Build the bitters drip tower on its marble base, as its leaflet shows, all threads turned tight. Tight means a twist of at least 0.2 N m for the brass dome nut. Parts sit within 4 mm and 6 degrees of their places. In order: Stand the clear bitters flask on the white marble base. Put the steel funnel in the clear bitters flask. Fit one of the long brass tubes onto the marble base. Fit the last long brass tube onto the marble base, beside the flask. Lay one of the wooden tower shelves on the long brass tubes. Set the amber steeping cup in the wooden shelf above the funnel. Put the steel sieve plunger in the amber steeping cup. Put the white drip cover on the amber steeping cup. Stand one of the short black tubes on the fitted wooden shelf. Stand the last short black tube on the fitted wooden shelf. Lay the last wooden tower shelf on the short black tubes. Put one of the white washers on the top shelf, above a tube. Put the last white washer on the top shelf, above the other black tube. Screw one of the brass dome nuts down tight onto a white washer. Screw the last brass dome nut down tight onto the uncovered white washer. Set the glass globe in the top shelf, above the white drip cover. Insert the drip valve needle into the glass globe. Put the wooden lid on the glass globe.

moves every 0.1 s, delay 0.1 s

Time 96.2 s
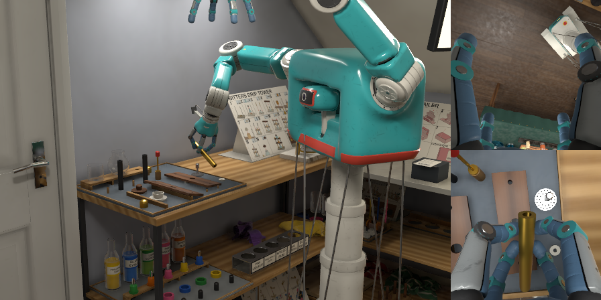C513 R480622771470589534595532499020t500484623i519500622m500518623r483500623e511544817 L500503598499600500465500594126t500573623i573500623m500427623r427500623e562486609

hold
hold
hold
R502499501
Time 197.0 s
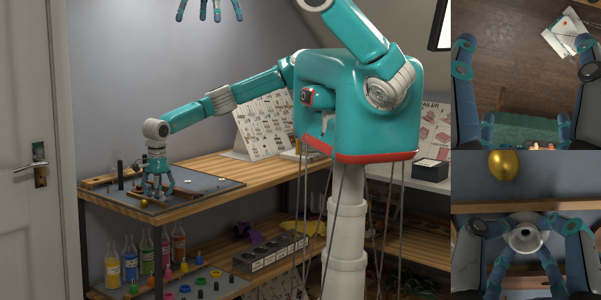C513 R448647716501600501500499600035t500476623i525500623m500525623r474500623e499577763 L493503609499600500474500597126t500573623i573500623m500427623r427500623e555486615

Rt500505500i495500500m500495500
Rt500500499i498500500m500499500r505500500
Rt500503499i497500499m500497499r502500499
Rt500507497i491500496m500491496r508500497
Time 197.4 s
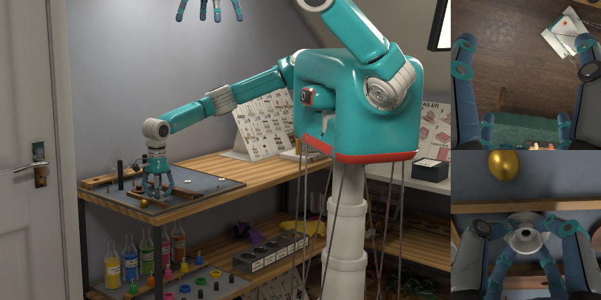C513 R448647716501600501500499600032t500478624i523500624m500523624r478500624e499577763 L493503609499600500474500597126t500573623i573500623m500427623r427500623e555486615

Rt500511496i486500494m500485494r513500494
Rt500512495i484500493m500484493r515500493
R501493500t500511495
R501487501
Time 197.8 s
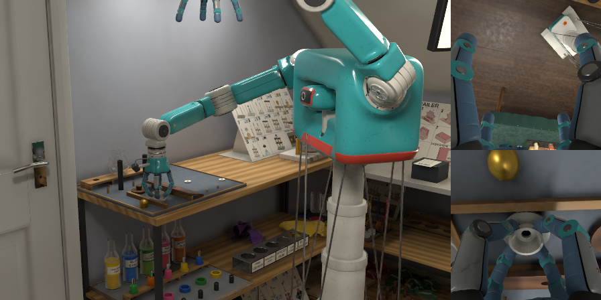C513 R448647716501600501500499600028t500479623i521500623m500521623r479500622e499577763 L493503609499600500474500597126t500573623i573500623m500427623r427500623e555486615

R502479505r513500494
R504474510499501500500
R505474519
R507478526500501500500
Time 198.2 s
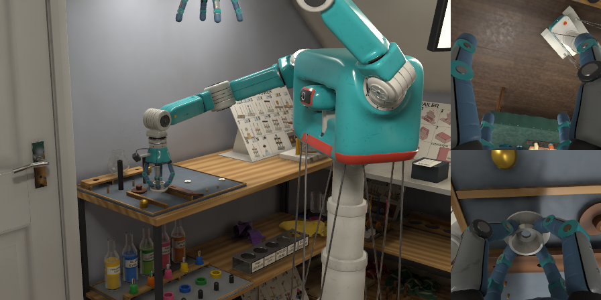C513 R449638719500600501501499600028t500480623i521500623m500521623r479500622e498574769 L493503609499600500474500597126t500573623i573500623m500427623r427500623e555486615

R509482533500502500500
R511484539500502500500
R513485544e511496544
R513485546500502500500
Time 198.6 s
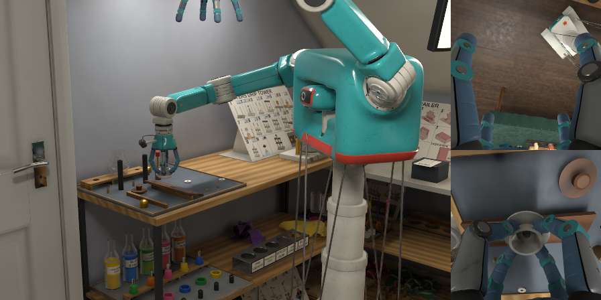C513 R453631734500600501503499600028t500480623i521500623m500521623r479500622e500571785 L493503609499600500474500597126t500573623i573500623m500427623r427500623e555486615

R513486547
R513485546500502500500
R512486542
R510488537500501499500
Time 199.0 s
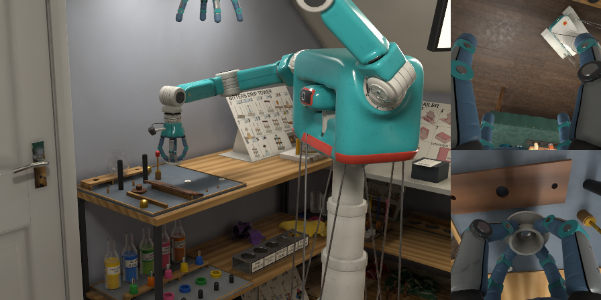C513 R459625754500600501506499600028t500480623i521500623m500521623r479500622e507567804 L493503609499600500474500597126t500573623i573500623m500427623r427500623e555486615

R507492526
R505494516
hold
R501498502
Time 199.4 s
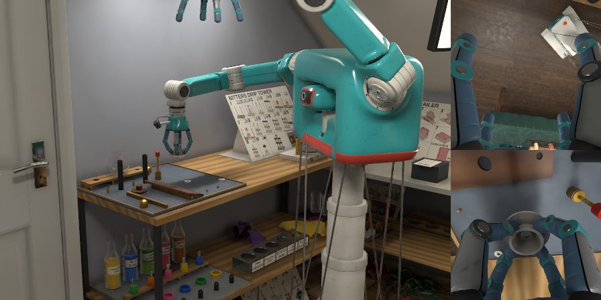C513 R461622764501600501506499600028t500480623i521500623m500521623r479500622e513564813 L493503609499600500474500597126t500573623i573500623m500427623r427500623e555486615

hold
hold
R501498500 B498500497
B494500488
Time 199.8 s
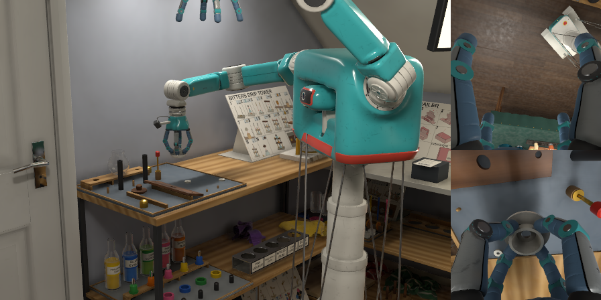C513 R461622764501600501506499600028t500480623i521500623m500521623r479500622e513563813 L493503609499600500474500597126t500573623i573500623m500427623r427500623e555486615

B488500474
R503498502500501501500 L504497503 B482500461
B477499451
R502498501 B472498440
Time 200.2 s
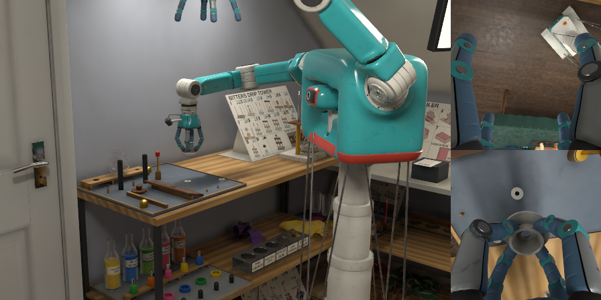C513 R474622775500600501515499599028t500480623i521500623m500521623r479500622e526563819 L492503619499600500483500598126t500573623i573500623m500427623r427500623e555486618

L500499500 B468497428
R501499501 L500499501 B466496417
B465495408
R502498501 L500499501 B465494402
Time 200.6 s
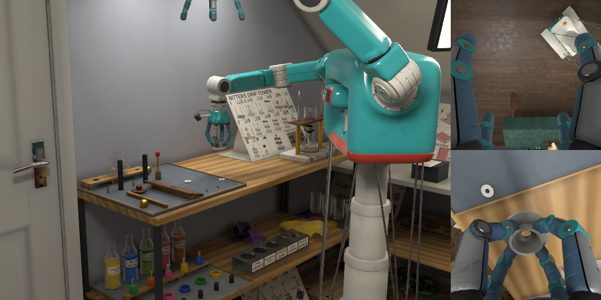C513 R502622795500600501531499595028t500480623i521500623m500521623r479500622e558563829 L495503637499600500498500600126t500573623i573500623m500427623r427500623e556487627

B467492403
B470491406
B473489414
L499499499 B477487425
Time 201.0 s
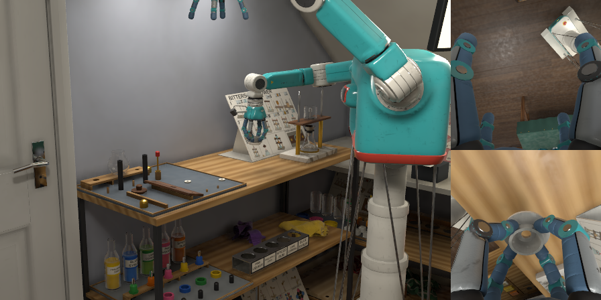C513 R535622813500600501549499587028t500480623i521500623m500521623r479500622e599563836 L498503660499600501518500598126t500573623i573500623m500427623r427500623e556487638

R499499499 B483486438
L499499498 B489484451
R498500501
R498500500
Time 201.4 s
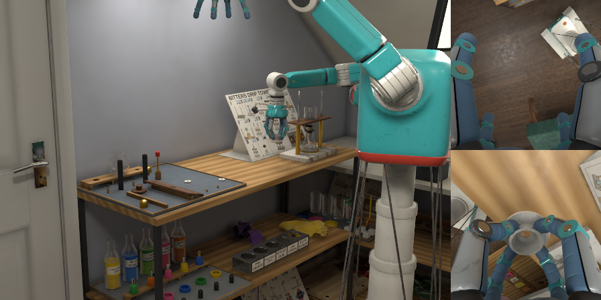C513 R555622822500600501559499581028t500480623i521500623m500521623r479500622e623563837 L499502674499600501529500596126t500573623i573500623m500427623r427500623e555487646

L500499498
hold
R502497499
hold
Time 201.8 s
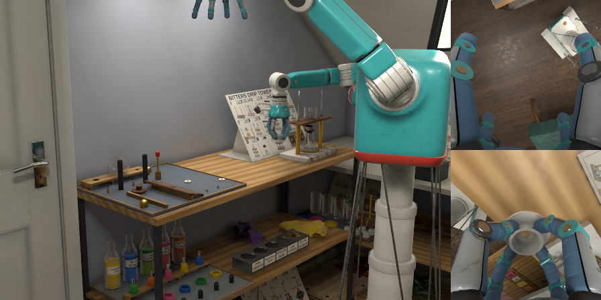C513 R556622823501600501560499580028t500480623i521500623m500521623r479500622e626563837 L498502676499600501531500595126t500573623i573500623m500427623r427500623e554487647

R499499500
hold
hold
hold
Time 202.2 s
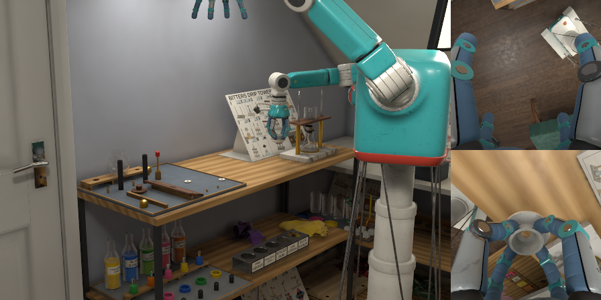C513 R556622823501600501560499580028t500480623i521500623m500521623r479500622e626563836 L498503676499600501531500595126t500573623i573500623m500427623r427500623e554487647

R506495502 B500500500
R513491504
R524484509500501500500
R537477512
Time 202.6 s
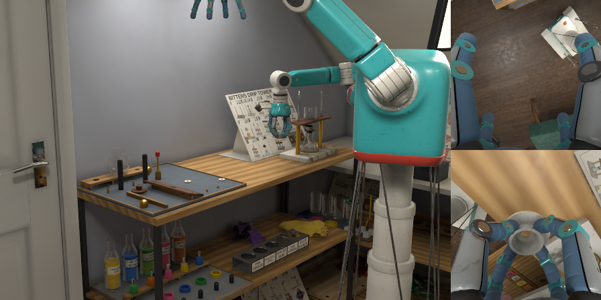C513 R558620824501600500560499580028t500480623i521500623m500521623r479500622e628562838 L497503676499600501531500595126t500573623i573500623m500427623r427500623e553487647

R544472515500501500500
R546471516500502500500 L502498500
R545471517
R545470517500501499500
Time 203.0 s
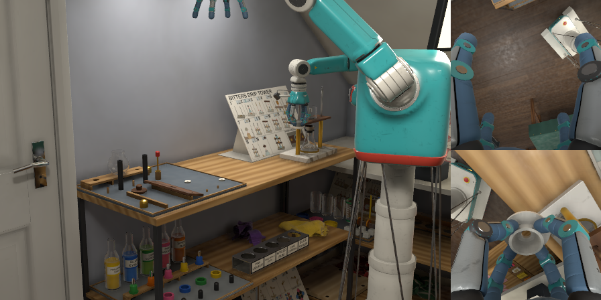C513 R578609830500600501562499579028t500480623i521500623m500521623r479500622e646550841 L498503676499600501531500595126t500573623i573500623m500427623r427500623e554487647

R545470518500501499500
R543470520
R535471523499501500500
R527473526
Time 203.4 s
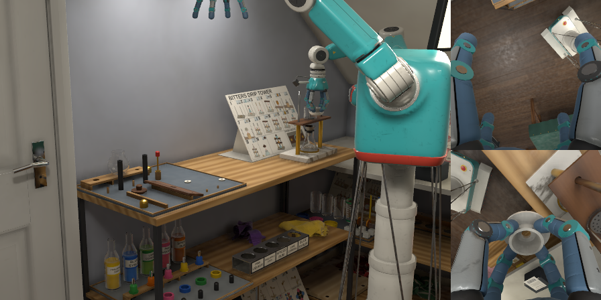C513 R596596838501600501563499578028t500480623i521500623m500521623r479500622e665530837 L499502676499600501531500595126t500573623i573500623m500427623r427500623e554487647

R518476530500501499500
R509479533500501499500
R497482537500501500500 L501499499
R488485540500501500500
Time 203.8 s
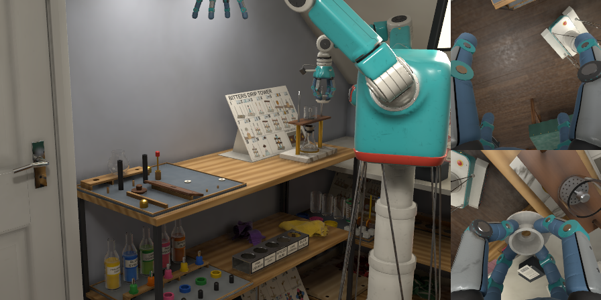C513 R603587852501600500564499577028t500480623i521500623m500521623r479500622e671520832 L498503676499600501531500595126t500573623i573500623m500427623r427500623e554487647

R484492539
R483500536500501500500 L500498500
R487511526501502500500
R493519515
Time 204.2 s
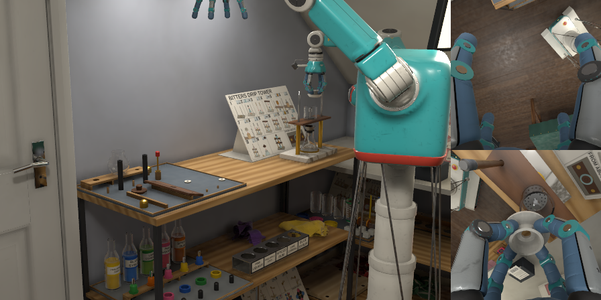C513 R596585868501600499566500576028t500480623i521500623m500521623r479500622e663532838 L498503676499600501531500595126t500573623i573500623m500427623r427500623e554486647

R498518507
R500513502
hold
R501501499
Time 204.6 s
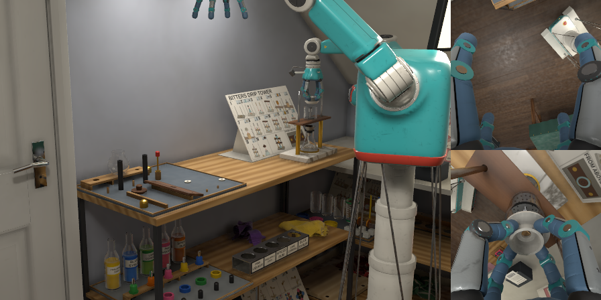C513 R595592871501600501566499575028t500480623i521500623m500521623r479500622e659537840 L498502676499600501531500595126t500573623i573500623m500427623r427500623e554487647

R501499499
hold
hold
R500500499
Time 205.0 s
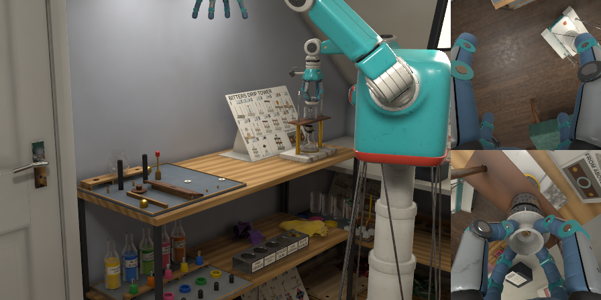C513 R595593871501600501566499575028t500480623i521500623m500521623r479500622e660537840 L498503676499600501531500595126t500573623i573500623m500427623r427500623e554487647

R498502499
R498503499
R499503499
R500503499
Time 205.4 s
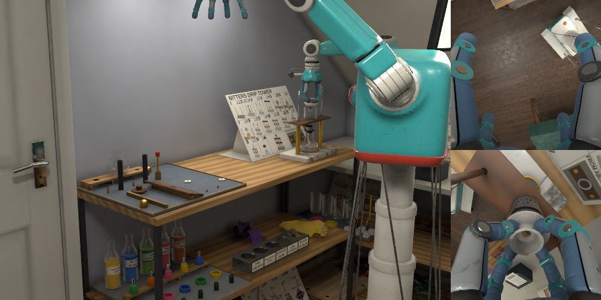C513 R594594871501600501566499575028t500480623i521500623m500521623r479500622e659538840 L498503676499600501531500595126t500573623i573500623m500427623r427500623e554487647

R500504499
R501504500
R501504500
R501504500m501485493r513500495
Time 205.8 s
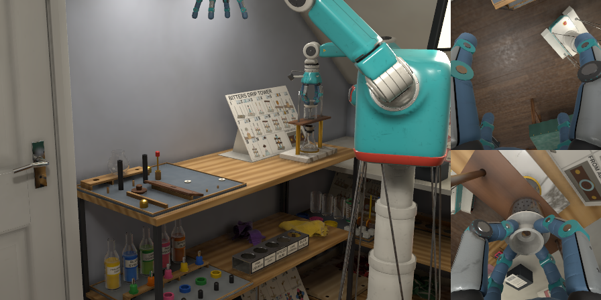C513 R594596871501600501566499575028t500480623i521500623m500521623r479500622e659539840 L498503676499600501531500595126t500573623i573500623m500427623r427500623e554487647

R500504499
R501498500
R501498500
hold
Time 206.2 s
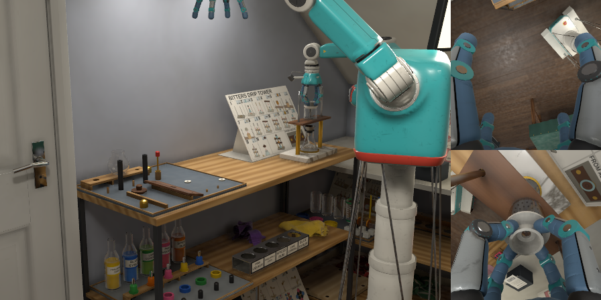C513 R594597871501600501566499575028t500480623i521500623m500521623r479500623e659539840 L498503676499600501531500595126t500573623i573500623m500427623r427500623e554487647

hold
hold
hold
Rt500509497i487500495m501487495r511500496
Rt500504499i495500498m500494498r505500498
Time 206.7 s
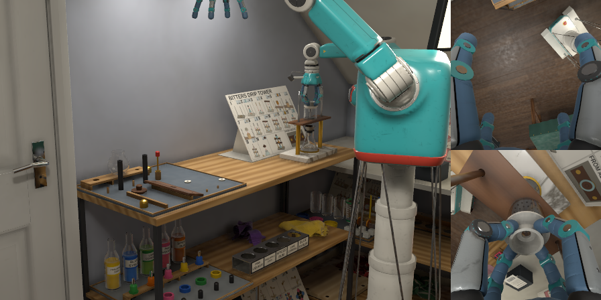C513 R594597871501600501566499575028t500480623i521500623m500521623r479500623e659539840 L498503676499600501531500595126t500573623i573500623m500427623r427500623e554487647

Rt500499500i501500500m500501500r499500500
Rt500498500i502500500m500502500r498500500
Rt500497500i503500500m500503500r497500500
Rt500496500i504500500m500504500r496500500
Rt500492500i506500500m500506500r493500500
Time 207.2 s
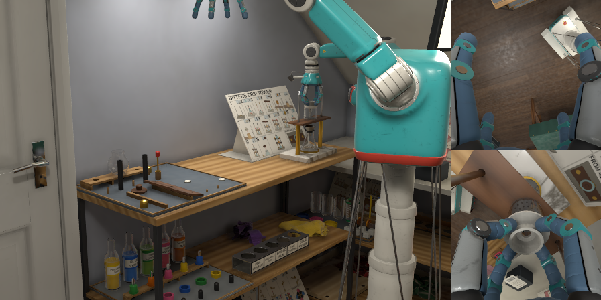C513 R594597871501600501566499575034t500477623i524500623m500524623r476500623e659539840 L498503676499600501531500595126t500573623i573500623m500427623r427500623e554487647

hold
Ri504500500m500504500
Rt500499500
hold
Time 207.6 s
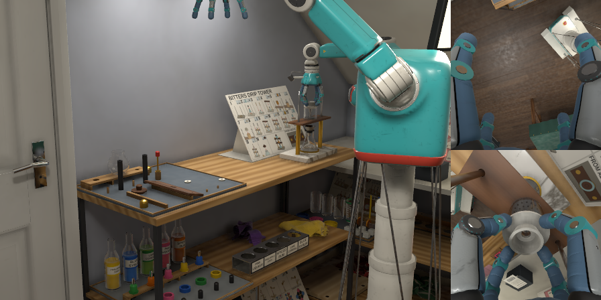C513 R594597871501600501566499575046t500470623i529500623m500530623r470500623e659539840 L498503676499600501531500595126t500573623i573500623m500427623r427500623e554487647

R500494500
R500488499t500503500i497500500m500497500r502500500
R500476499t500505500i495500500m500495500r504500500
R499465498m500495500r504500500
